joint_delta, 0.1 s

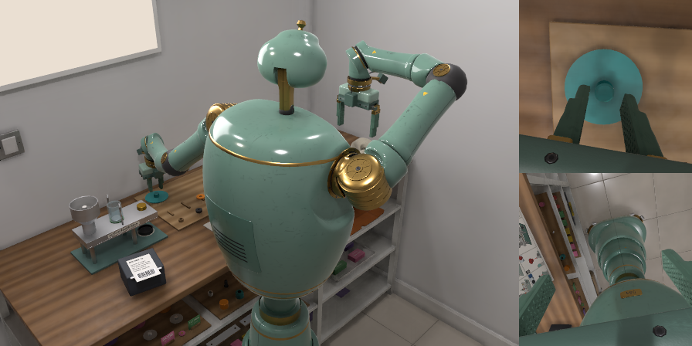R joints 125 9 -96 97 -90 104 -127, 347 26 476, 0 0 -100, 0 -100 0, 110. L joints -13 44 63 48 57 -87 35, 77 790 63, 3 18 -98, 99 -17 0, 33. Torso joints 463. Base. Camera -807 -840 1113, 58 66 -48, 74 -67 -3

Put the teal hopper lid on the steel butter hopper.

R500499500499500500499500 L499497501504499503500500 B500500500
